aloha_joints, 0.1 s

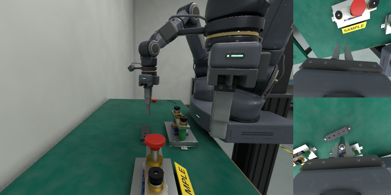R joints -51 50 -16 89 -4 55 60, 418 85 151, 0 0 -100, -32 -95 0, 19. L joints 51 4 10 103 -18 61 -54, 302 486 217, 0 0 -100, -35 -94 0, 15. Torso joints 509. Base. Camera 413 696 314, 2 -97 -23, -100 -2 1
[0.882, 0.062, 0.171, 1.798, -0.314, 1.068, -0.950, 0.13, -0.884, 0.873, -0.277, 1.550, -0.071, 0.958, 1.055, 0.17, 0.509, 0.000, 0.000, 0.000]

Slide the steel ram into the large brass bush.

[0.882, 0.062, 0.171, 1.799, -0.314, 1.067, -0.950, 0.13, -0.988, 0.793, -0.267, 1.660, -0.070, 0.952, 1.125, 0.00, 0.509, 0.000, 0.000, 0.000]
